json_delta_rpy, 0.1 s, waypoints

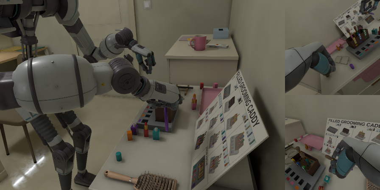R 723 -176 167, -12 51 -85, 98 21 -1, 0, tips 24 44 133, 27 71 136, 9 55 79. L 533 249 153, 22 -4 -97, -96 17 -23, 0, tips 21 -49 153, 25 -65 155, 9 -54 86. Base. Camera 864 -794 528, -31 84 -44, 95 31 -7

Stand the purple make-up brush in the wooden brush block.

{"right": {"position": {"x": -8.7, "y": 39.5, "z": 47.1}, "rotation": {"roll": 17.7, "pitch": 4.5, "yaw": -0.6}, "thumb": {"thumb_x": 1.2, "thumb_y": 3.8, "thumb_z": -1.5}, "index": {"index_x": 0.7, "index_y": -4.7, "index_z": -2.0}, "middle": {"middle_x": 0.0, "middle_y": -0.5, "middle_z": 0.7}}, "left": {"position": {"x": 0.3, "y": -0.1, "z": 0.3}, "rotation": {"roll": 0.7, "pitch": 0.1, "yaw": 0.2}, "thumb": {"thumb_x": 0.3, "thumb_y": -1.6, "thumb_z": -1.4}, "index": {"index_x": 0.5, "index_y": 2.0, "index_z": 0.0}, "middle": {"middle_x": 0.0, "middle_y": 0.0, "middle_z": -0.1}}, "base": {"forward": -0.5, "left": -0.6, "turn_left": 0.0}}
